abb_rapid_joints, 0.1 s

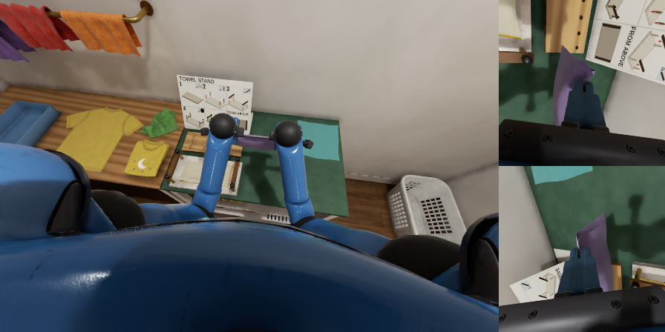R joints -27 11 126 -15 -108 -71, 509 -65 251, 53 0 -85, -85 1 -53, 2. L joints -16 8 131 -9 -107 -80, 510 123 251, 52 1 -85, 85 -1 52, 2. Torso joints 719. Base. Head 8 64. Camera 93 1 824, 43 7 -90, 14 -99 -1
T_ROB_R: MoveAbsJ [-26.9,10.8,126.4,-14.8,-107.7,-70.9], vmax, fine, tool0;
T_ROB_R: g_MoveTo 2.2;
T_ROB_L: MoveAbsJ [-15.8,7.6,130.6,-8.7,-107.4,-79.6], vmax, fine, tool0;
T_ROB_L: g_MoveTo 2.0;
Set_torso [719.3];
Set_base [0.0,0.0,0.0];
Set_head [8.0,64.1];

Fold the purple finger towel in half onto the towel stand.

T_ROB_R: MoveAbsJ [-27.1,10.8,126.4,-15.0,-107.7,-70.8], vmax, fine, tool0;
T_ROB_R: g_MoveTo 4.0;
T_ROB_L: MoveAbsJ [-15.6,7.5,130.7,-8.5,-107.3,-79.7], vmax, fine, tool0;
T_ROB_L: g_MoveTo 0.0;
Set_base [-7.3,32.7,0.1];
